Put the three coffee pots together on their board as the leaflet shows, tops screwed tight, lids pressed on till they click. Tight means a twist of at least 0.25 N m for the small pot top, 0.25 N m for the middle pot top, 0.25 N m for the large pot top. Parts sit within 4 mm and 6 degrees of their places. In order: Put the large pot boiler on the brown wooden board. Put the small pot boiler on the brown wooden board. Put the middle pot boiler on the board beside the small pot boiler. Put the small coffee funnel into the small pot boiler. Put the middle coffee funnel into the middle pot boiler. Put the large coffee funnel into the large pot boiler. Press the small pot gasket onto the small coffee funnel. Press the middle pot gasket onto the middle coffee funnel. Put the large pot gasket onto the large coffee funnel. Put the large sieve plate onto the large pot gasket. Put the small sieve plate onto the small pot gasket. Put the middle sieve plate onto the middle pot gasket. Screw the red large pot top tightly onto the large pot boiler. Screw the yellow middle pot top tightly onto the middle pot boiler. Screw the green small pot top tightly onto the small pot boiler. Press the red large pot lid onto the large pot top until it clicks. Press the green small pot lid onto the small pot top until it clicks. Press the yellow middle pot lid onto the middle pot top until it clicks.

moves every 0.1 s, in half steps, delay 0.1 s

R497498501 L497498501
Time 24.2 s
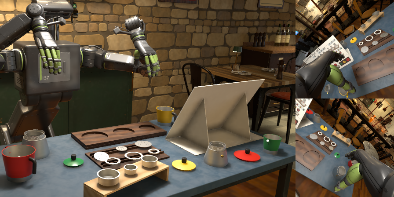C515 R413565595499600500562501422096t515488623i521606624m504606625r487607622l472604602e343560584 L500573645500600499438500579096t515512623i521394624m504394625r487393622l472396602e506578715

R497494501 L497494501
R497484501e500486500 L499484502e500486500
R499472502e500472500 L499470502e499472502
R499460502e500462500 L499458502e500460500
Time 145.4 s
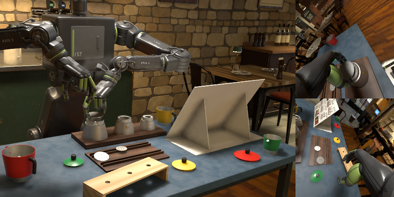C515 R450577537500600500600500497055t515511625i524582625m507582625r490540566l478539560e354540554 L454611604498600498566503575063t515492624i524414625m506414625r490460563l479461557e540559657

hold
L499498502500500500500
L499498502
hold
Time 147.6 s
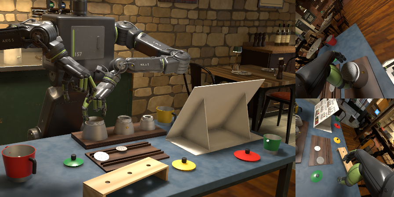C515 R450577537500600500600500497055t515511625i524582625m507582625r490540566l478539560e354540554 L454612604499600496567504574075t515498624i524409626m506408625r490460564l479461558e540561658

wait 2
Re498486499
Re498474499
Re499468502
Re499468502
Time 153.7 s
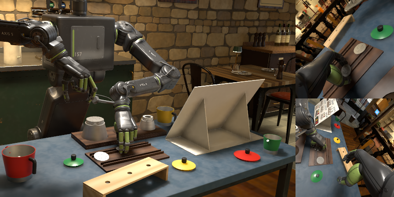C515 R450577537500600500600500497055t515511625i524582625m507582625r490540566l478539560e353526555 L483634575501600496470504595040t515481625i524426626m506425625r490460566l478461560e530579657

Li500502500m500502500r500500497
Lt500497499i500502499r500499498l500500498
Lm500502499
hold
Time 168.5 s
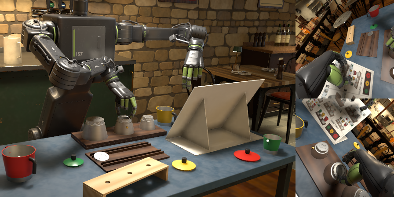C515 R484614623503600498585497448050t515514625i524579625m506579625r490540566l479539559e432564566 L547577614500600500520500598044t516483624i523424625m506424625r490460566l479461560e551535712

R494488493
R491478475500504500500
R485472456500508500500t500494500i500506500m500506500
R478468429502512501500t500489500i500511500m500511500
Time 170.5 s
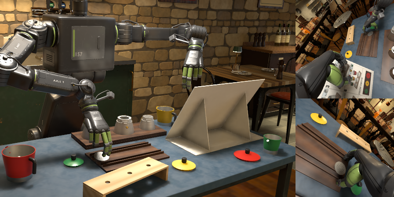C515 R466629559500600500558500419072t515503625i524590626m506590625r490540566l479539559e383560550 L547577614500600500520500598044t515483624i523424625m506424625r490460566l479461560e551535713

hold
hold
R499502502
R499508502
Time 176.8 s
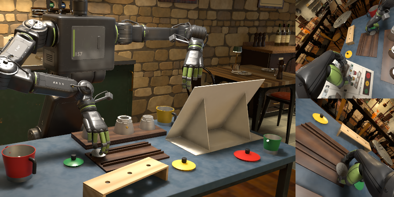C515 R465629564502600498557497418047t515515625i524577626m506577625r490541563l479539557e383562551 L547577614500600500520500598044t516483624i523424625m506424625r490460566l479461560e551535713

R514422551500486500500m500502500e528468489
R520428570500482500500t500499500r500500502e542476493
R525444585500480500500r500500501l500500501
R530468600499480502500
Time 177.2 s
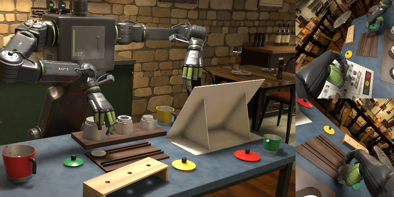C515 R470613578503600498568497427050t515514624i524579625m506579625r490540565l479539559e392556549 L546577614500600500520500598044t516483624i523424625m506424625r490460566l479461560e551535713

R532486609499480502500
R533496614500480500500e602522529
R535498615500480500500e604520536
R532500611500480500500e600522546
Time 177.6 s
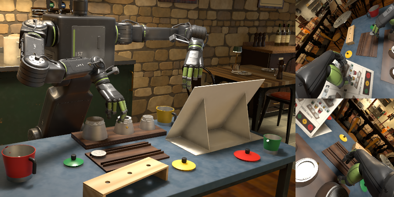C515 R476611600502600498577497436050t515514625i524579625m506579625r490540566l479539559e409560553 L547577614500600500520500598044t516483624i523424625m506424625r490460566l479461560e551534713

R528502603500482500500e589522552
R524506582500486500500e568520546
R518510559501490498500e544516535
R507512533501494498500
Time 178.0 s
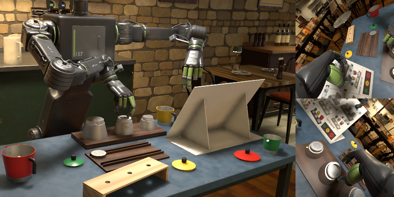C515 R483613621502600498585497447050t515514625i524579625m506579625r490540566l479539559e430565565 L547577614500600500520500598044t516483624i523424625m506424625r490460566l479461560e551535712

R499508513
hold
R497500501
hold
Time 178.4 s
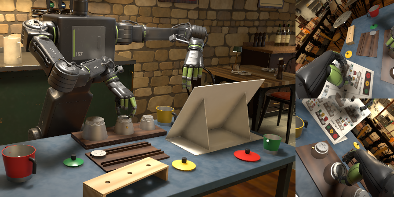C515 R484615623503600498585496447050t515514625i524579625m506579625r490540566l479539559e431566566 L547577614500600500520500598044t516483624i523424625m506424625r490460566l479461560e551535712

hold
hold
hold
R494494489
R489490472500504500500t500494500i500506500m500506500
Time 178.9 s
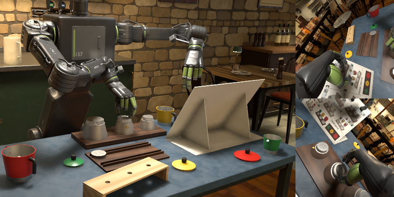C515 R484614623503600498585497448050t515514625i524579625m506579625r490540566l479539559e431566566 L547577614500600500520500598044t515483624i523424625m506424625r490460566l479461560e551535712

R482482448500510500500
R475476426500514500500
R467472408500516500500m500502500e427466450
R464474395500518500500e413460449
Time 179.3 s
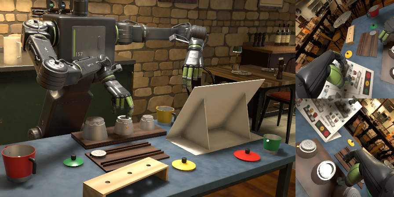C515 R479610607503600498580497440061t515509625i524585625m506585625r490540566l479539559e418561557 L547577614500600500520500598044t515483624i523424625m506424625r490460566l479461560e551535712

R463486393500520500500e407468459
R466502394500520500500e405480469
R467524399500520500500e410494482
R468544401500520500500e417504491
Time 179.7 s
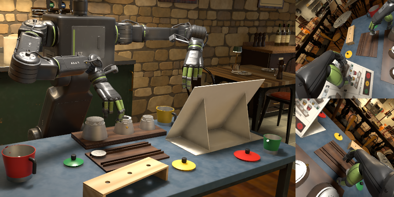C515 R472611584502600498570497428062t515508625i524585625m506585625r490540566l479539559e398557549 L546577614500600500520500598044t515483624i523424625m506424625r490460566l479461560e551535713

R467556408500518500500e428506497
R471560416498518499500
R477556433498514499500
R483546455500510500500
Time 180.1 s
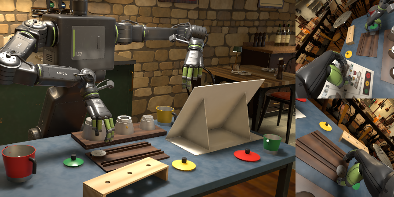C515 R466622567501600497561497420062t515508625i524585625m506585625r490540566l479539559e387558549 L547577614500600500520500598044t515483624i523424625m506424625r490460566l479461560e551535713

R490530477500506500500
R495516491
hold
R498500499
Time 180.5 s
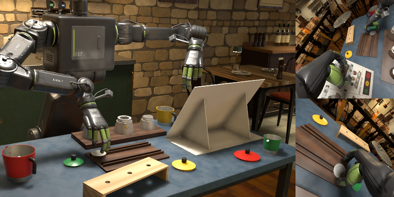C515 R465628562501600497558497418062t515508625i524585625m506585625r490540566l479539559e383561550 L547577614500600500520500598044t515483624i523424625m506424625r490460566l479461560e551535713

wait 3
R497500503
R497504503
R497510503
R497516503501502498500
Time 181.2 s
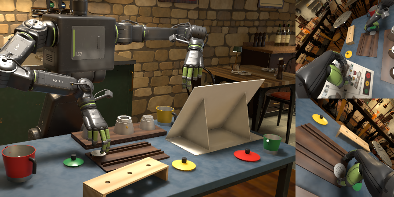C515 R464629562501600497558497418062t515508625i524585625m506585625r490540566l479539559e383561550 L547577614500600500520500598044t516483624i523424625m506424625r490460566l479461560e551535713

R497518503
R497518503
R497512501
R497506501t500505500i500495500m500495500
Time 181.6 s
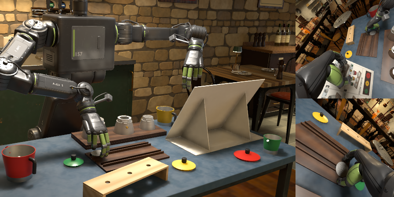C515 R464633563502600498557497418062t515508625i524585625m506585625r490540566l479539559e383564551 L547577614500600500520500598044t515483624i523424625m506424625r490460566l479461560e551535713

R497502501
R497500501498502499500m500495500
Rt500500499i500499500m500499500
R500498500500502500500t500504500i500498500m500498500r500500499l500500499
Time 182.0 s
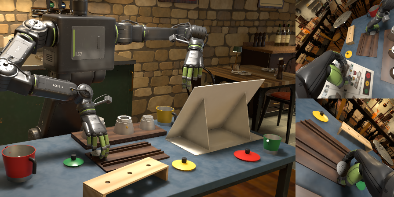C515 R464634563502600497556496418053t515513625i524580626m506580625r490540566l479539559e383564551 L547577614500600500520500598044t516483624i523424625m506424625r490460566l479461560e551535713

Rr500500497l500500498
R498498499500502500500i500497500m500497500l501500497
Rt500504500r500500497
Rm500496499r500501498l500501498
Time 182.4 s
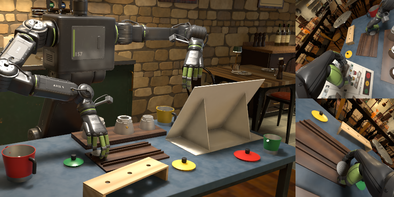C515 R464634563502600497555497417051t515514625i524579626m506579626r490540563l479539557e383565551 L547577614500600500520500598044t515483624i523424625m506424625r490460566l479461560e551535713

Rt500505499i499497499
R497496501r500501498l500501499
R497494501i500498500e503492497
R497490501
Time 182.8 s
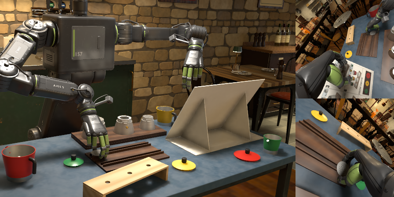C515 R464634563502600497555497417050t515514624i524578625m506578625r490541561l478540556e383565551 L547577614500600500520500598044t515483624i523424625m506424625r490460566l479461560e551535713

R497486501
R497480501
R498476499t500503500m500498500
R498480499r500500501
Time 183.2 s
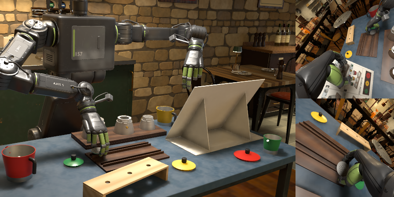C515 R464631563502600497555497417050t515514624i524578626m506578625r490541561l479540555e383563551 L547577614500600500520500598044t515483624i523424625m506424625r490460566l479461560e551534713

R497486501i499499500m500499500l500500501
hold
Rt501503500r499500501
hold
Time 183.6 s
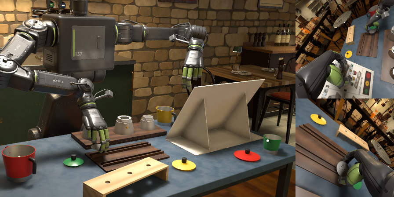C515 R464628563502600497555497417050t515514624i524579626m506579625r490541561l479540556e383561550 L547577614500600500520500598044t516483624i523424625m506424625r490460566l479461560e551534713

Rt501504500i500498500m500498500
Rt500505500
Rr500500499l501500499
hold
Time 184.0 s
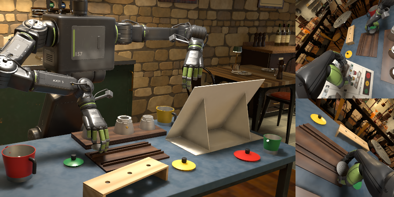C515 R464628563502600497555497417050t515514624i524579626m506579626r490541562l478540556e383561550 L547577614500600500520500598044t515483624i523424625m506424625r490460566l479461560e551534713

Rt499503500
R499496502t499502500
R501492509500498500500i500499500r500500501l500499501
R505484521500496500500t500502500r500500502l500499502
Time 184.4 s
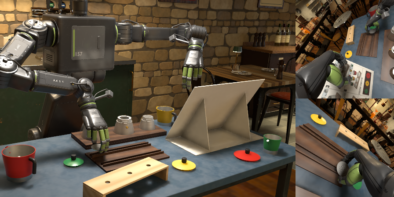C515 R464628563502600497556497417050t514513625i524579626m506579626r490541561l479540556e383561550 L547577614500600500520500598044t516483624i523424625m506424625r490460566l479461560e551534713

R512468541500494500500
R517454560500492500500e544492498
R523446578500490500500t501502500r500500501e561492498
R527444590500488500500e576496504
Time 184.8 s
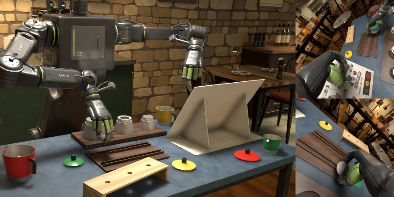C515 R468621573502600497560496420051t514513625i524579626m506579626r490541563l478539557e388561550 L546577614500600500520500598044t515483624i523424625m506424625r490460566l479461560e551534713

R530452600500488500500t501503500e589504514
R531464602500488500500e599512526
R532480605500488500500t500503500e602520536
R530492609500488500500e602524547
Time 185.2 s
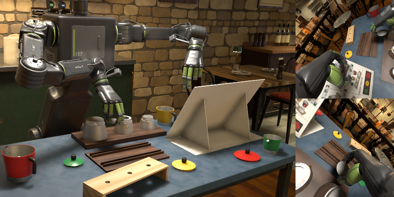C515 R475612595503600497567496426050t515513625i524579626m506579626r490541564l479539557e407562553 L547577614500600500520500598044t515483624i523424625m506424625r490460566l479461560e551534713

R529498606500488500500e597526555
R528502599502488501500e585524561
R522506580502490501500e562520550
R514510557500492500500e542514540
